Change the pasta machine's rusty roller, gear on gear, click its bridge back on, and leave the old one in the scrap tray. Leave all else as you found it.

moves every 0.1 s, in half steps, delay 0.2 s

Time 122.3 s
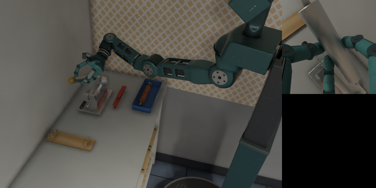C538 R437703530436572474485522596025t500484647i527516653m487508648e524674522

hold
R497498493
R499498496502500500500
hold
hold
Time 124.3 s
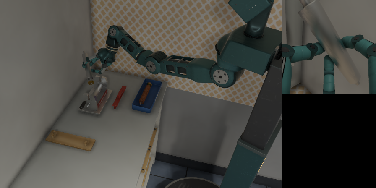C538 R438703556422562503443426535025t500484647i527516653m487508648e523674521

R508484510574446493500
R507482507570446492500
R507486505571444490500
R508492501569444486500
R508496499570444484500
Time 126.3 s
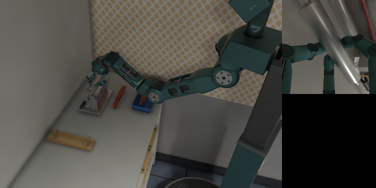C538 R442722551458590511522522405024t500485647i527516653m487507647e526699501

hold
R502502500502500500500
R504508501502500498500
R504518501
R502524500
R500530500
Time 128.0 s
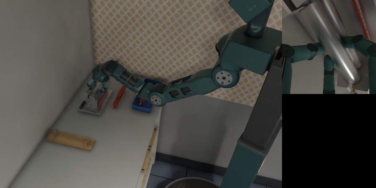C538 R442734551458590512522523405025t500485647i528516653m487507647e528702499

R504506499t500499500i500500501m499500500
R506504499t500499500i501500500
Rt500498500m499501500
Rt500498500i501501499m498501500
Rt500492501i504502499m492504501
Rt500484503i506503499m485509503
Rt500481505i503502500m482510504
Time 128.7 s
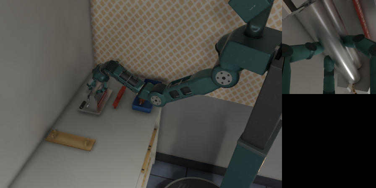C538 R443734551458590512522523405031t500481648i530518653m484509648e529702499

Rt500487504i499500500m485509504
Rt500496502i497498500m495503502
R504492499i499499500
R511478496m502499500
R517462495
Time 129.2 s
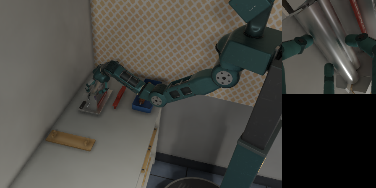C538 R443735551458590512522523405060t500462653i532519653m466520653e529703499

R523450494
R527448495499502504500
R527458497501506508500
R533474500499514518500
R542490505497526532500
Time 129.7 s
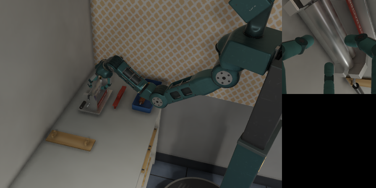C538 R449724550456589512520523405058t500463653i532519653m467519653e531705499

R555502510491538543500
R567510514482546548500
R577520515471552540500
R582534518457554525500
R578546520450554508500
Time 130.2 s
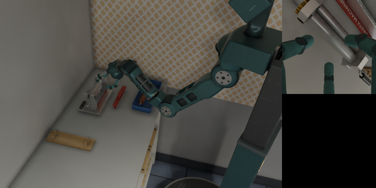C538 R461723552435573522485516402058t500463653i532519653m467519653e547718494

R570554518445550488500
R556552514451542477500
R543542511462532475500
R529530507473520479500
R517518505484512485500
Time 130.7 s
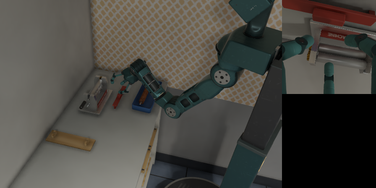C538 R479735556446582517444479420058t500463653i533519653m467519653e547716500

R508508501493506493500
hold
R500500500
hold
hold
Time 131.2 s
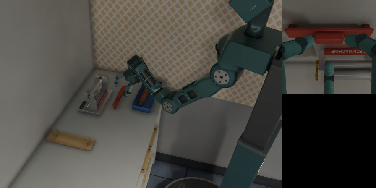C538 R483738557454588512436476427058t500463653i533519653m467519653e545714502

R496518501498500498500
R490538500
R490548500
R492548501
R493536503
R496524501
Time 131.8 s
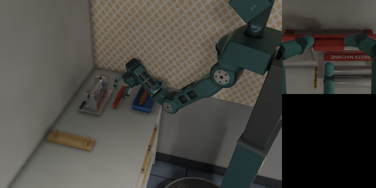C538 R481746557455589511436477427058t500463653i533519653m467519653e546715501

R498512500
hold
hold
hold
R504500501t500506500i495497500m505497500
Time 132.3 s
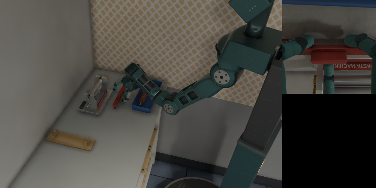C538 R480750557455588511436477427058t500463653i533519653m467519653e546716501

Rt500512500i490494500m510494500
R504502499t500513500i489494500m511494500
R504502499t500511500i489494500m511493500
Ri495497500m505497500
R502500500t500502499m502499499
R502500500t500510495i488493494m514492493
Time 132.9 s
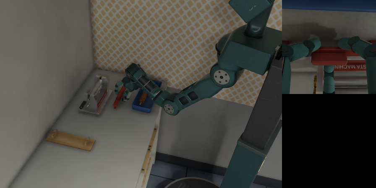C538 R482751557455588512435477427032t500477653i521512653m478513654e547716500

Rt500518491i478487487m524486486
R502500500502500500500t500521489i474485483m529484482
R500498498t500519490i476486484m530483481
R500488498i478488485
R500474500t500515492i480488486m530483482
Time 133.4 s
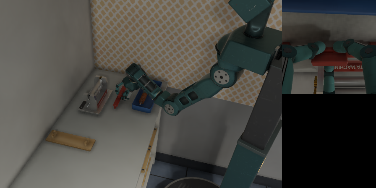C538 R482751557455588512435477427021t500485650i514508650m478513653e547717500

R500458500t500513492i482489487m529483483
R498446500t500512493i483490488m528484484
R490438498503500507500i483490489m527484485
R481432495507500515500t500512494i484491489
R461422489513502529500
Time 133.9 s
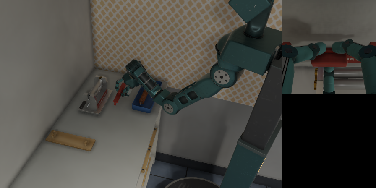C538 R482742557454588513436477427020t500486649i513507650m478513653e545714501

R440414484516502537500
R421426478515502533500t500511494i484491490m526485485
R408444478509500520500i485491490m526485486
R408470480497500493500m525485486
R414488483487500469500t500510494
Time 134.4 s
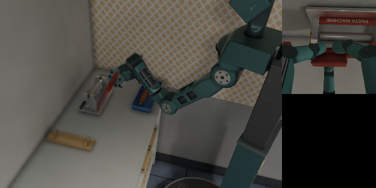C538 R467722553435573522441470425020t500486650i513507650m478513653e539712499

R429496486483498458500
R447500489483498458500
R467500492487500469500
R483500495491500480500t500512494i483490489m527484484
R494500497495500491500
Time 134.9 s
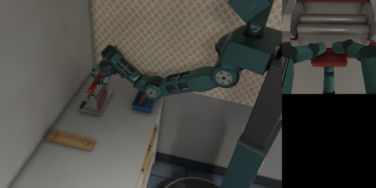C538 R449720550457589513435479427020t500486649i513507649m478513653e518686503

Rt500513493i482490488m528484483
Rm528484484
Rt500512493i483490489m527484484
Rt500512494
R500500502500500498500
R500500502503502494500
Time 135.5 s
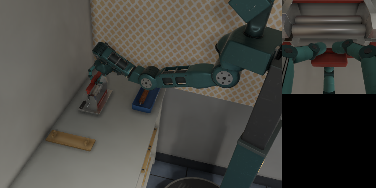C538 R448720549462592510433481428020t500486649i513507649m478513653e516681504

R500504502503502494500i484491490m526485485
R500518500
R500524500t500511494i485491490m525485486
R502522500t500510494
R502514500i486492491
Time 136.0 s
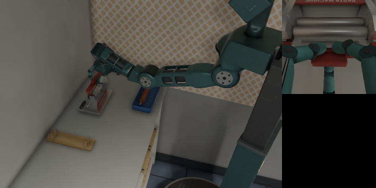C538 R448723549465593512432484428020t500486650i513507650m478513653e515680503

Rt500510495
Rt500511494i485491490
Ri484491490m527485485
hold
R500500500500500502500
R500504500499498504500
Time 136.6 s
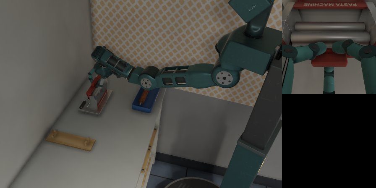C538 R448725549465593512432483428020t500486649i513507649m478513653e515681503

R502514500499498504500
R500526500
R500536500
R500546500
R500554500t500512493i483490489m529483483
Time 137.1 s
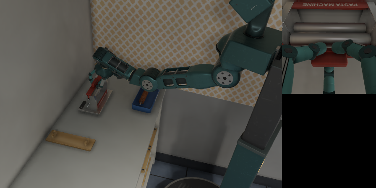C538 R448727549461591512434481428019t500487649i512507648m477513652e517684503

R498556500497500495500t500514492i481489487m532482481
R498556500t500515492i480489486m533481480
Rm534480480
hold
hold
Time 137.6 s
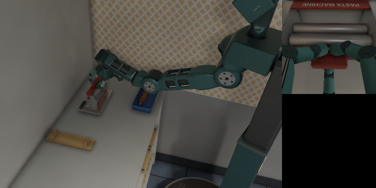C538 R448728549458590513434480427015t500490647i508505646m476514651e518686503

R496540499
R496526499
R496510499
R496498499
R496494499
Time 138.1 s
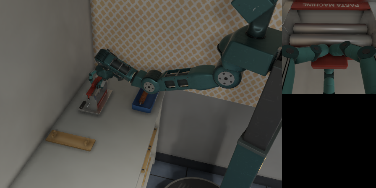C538 R448728549460591512434481428015t500490647i508505646m476514651e518686503

R496492499
hold
R496492499
hold
hold
